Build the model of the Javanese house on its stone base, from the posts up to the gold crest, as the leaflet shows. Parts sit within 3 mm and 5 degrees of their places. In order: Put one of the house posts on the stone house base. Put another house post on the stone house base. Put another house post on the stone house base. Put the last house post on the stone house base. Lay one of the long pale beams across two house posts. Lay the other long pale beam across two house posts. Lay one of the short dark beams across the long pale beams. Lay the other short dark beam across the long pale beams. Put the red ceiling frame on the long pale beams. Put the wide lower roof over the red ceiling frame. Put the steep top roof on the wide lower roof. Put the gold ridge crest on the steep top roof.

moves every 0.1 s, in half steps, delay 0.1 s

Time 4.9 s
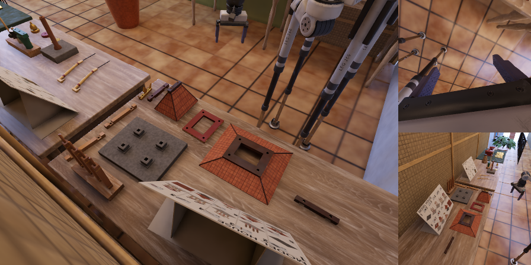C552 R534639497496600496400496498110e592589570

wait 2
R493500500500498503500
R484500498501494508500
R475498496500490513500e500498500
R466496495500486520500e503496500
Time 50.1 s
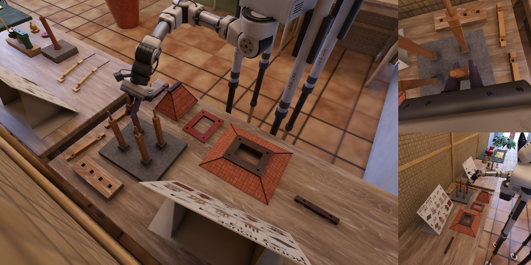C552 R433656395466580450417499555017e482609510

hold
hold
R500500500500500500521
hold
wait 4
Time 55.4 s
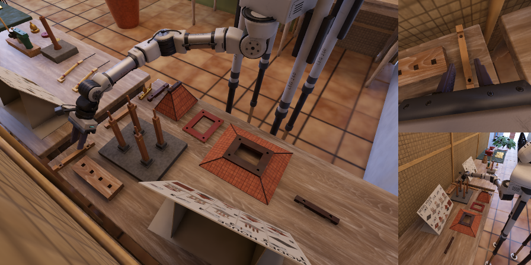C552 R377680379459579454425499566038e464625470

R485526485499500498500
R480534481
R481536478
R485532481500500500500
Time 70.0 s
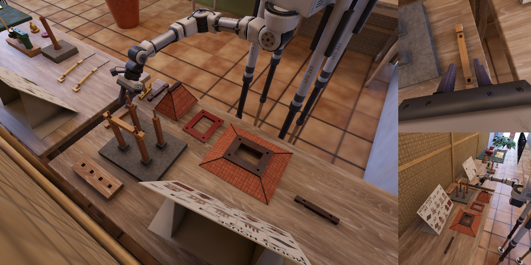C552 R412679434462580453422499563036e503625519

R489526483502500499500
R484536479
R483536477
R485532481
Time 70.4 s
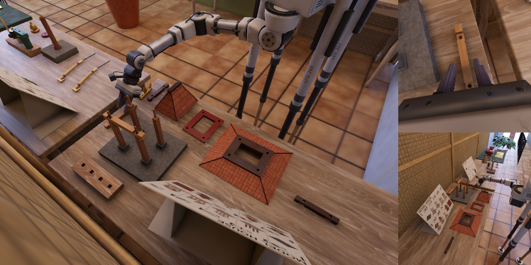C552 R410685430462580454422499563036e501628515

R490524487
R492516490
R495508496
hold
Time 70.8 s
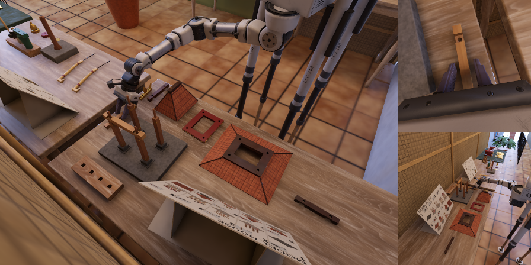C552 R407690428462580454422499563036e499631511

hold
R500500500500500500464
hold
hold
hold
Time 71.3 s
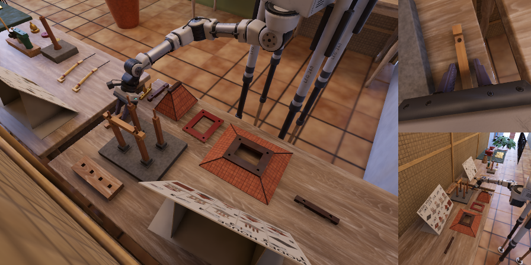C552 R407691427462580454422499563032e499631510

hold
hold
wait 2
R500486500
R500470500
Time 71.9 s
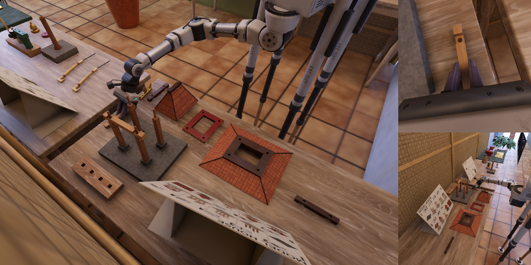C552 R407691427462580454422499563017e499631510

R505448497500504500500
R510430492500510500500
R516414484500520500500
R525404475500530500500
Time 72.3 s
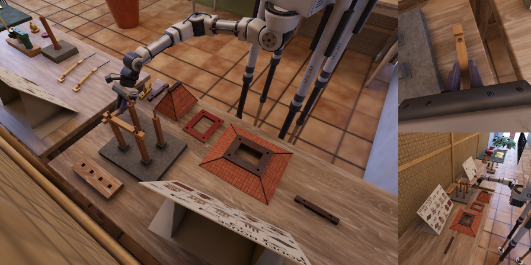C552 R408680426460580455425499566017e498625512

R529400470500534500500
R531400469502536499500
R531402469502536499500
R530404467500536500500
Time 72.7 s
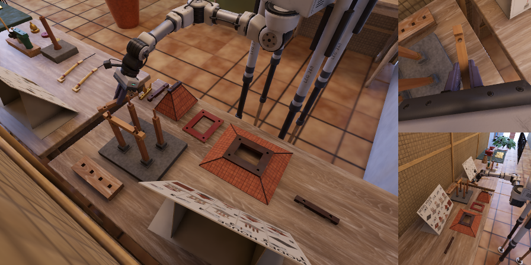C552 R413661421452580465440499580017e497608512

R532410466499538498500
R533416468499538498500
R535424469500538500500
R535436469501538502500
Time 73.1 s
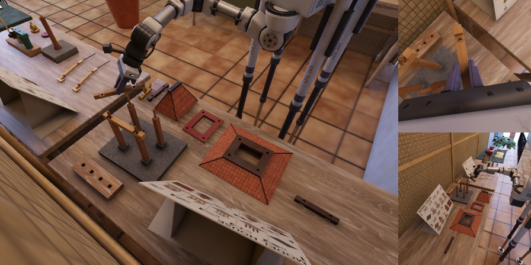C552 R421639413444580481468500595017e496594504

R534448467500538500500
R534458467500538500500
R537468468502538499500e487480436
R537476468502538499500e479508434
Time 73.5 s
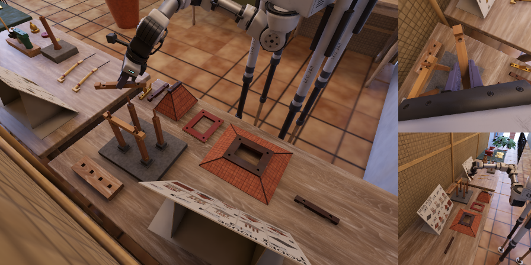C552 R428628407440580495492500600017e494583492

R537488468500540500500e481510433
R537496468500540500500
R537500468500538500500
R537502468500536500500e501482431
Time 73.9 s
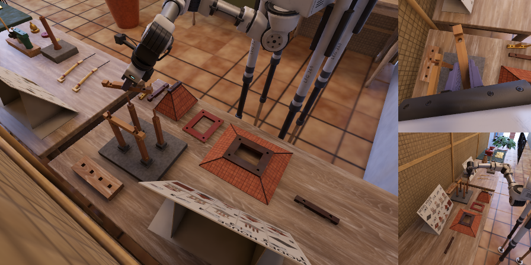C552 R437623399442580515526500597017e490583478

R536508471500534500500e503484435
R534512474500532500500
R523516483500522500500
R511518491502510499500
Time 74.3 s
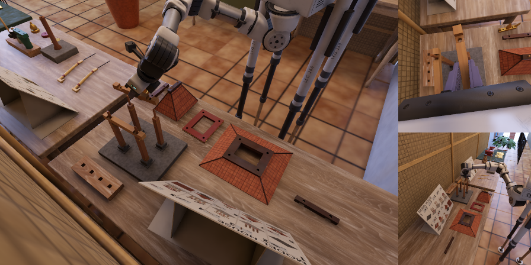C552 R445625392448580529550501587017e490581464

R505514497500504500500
R503508498500502500500
hold
hold
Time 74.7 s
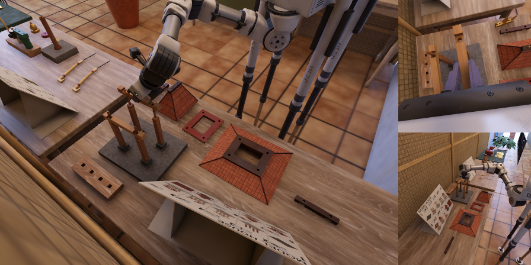C552 R447628391450580532554500584017e490582461

hold
R500502500
R500504500
R500506500
R501508502
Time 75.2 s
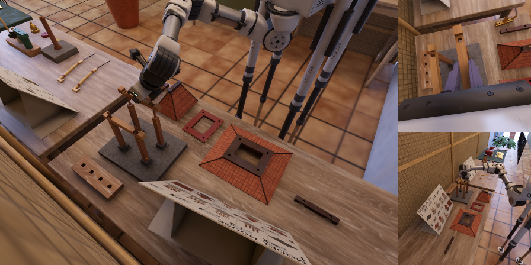C552 R447628391450580532554500584017e490583461

R501508502
R498510501
R498510501
R500510500
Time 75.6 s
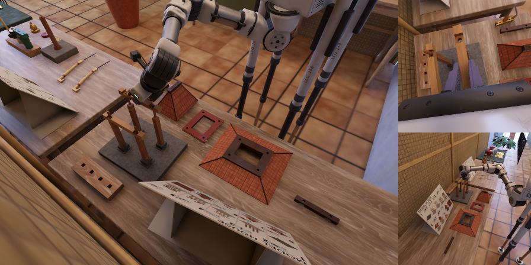C552 R447630391450580532554500584017e489584461

R500510500
R500510500
R500510500
R500510500
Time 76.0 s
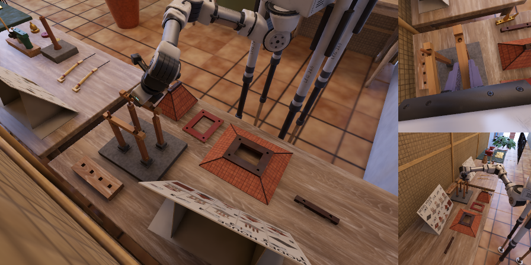C552 R447633391450580532554500584017e489585461

R500512500
R502512499
R502510499
R500510500
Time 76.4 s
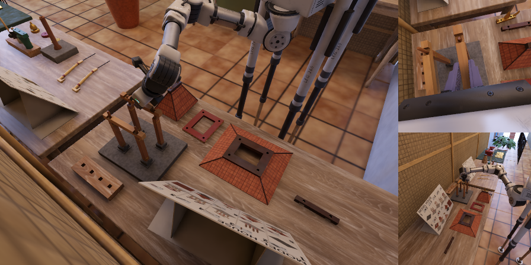C552 R447635391450580532554500584017e489586461

R500510500
R500512500
R500512500
R500510500
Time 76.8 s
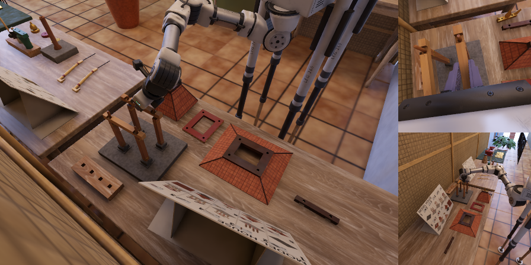C552 R447638391450580532554500584017e488587461

R500510500
R500510500
R500510500
R500510500
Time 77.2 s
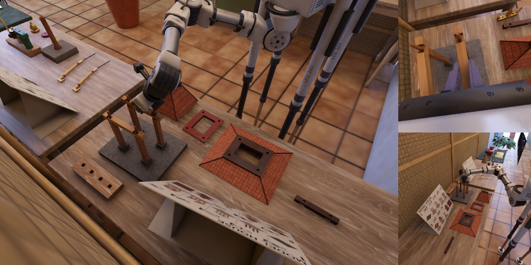C552 R447640391450580532554500584017e488588461

R500508500
hold
hold
R500500500500500500519
hold
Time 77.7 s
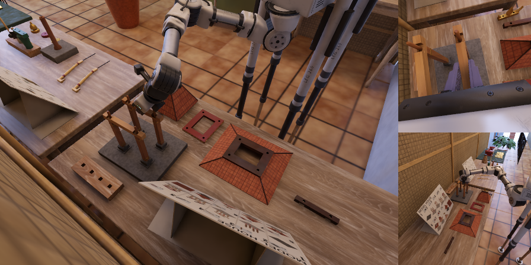C552 R447641391450580532554500584017e488589461

hold
hold
hold
hold
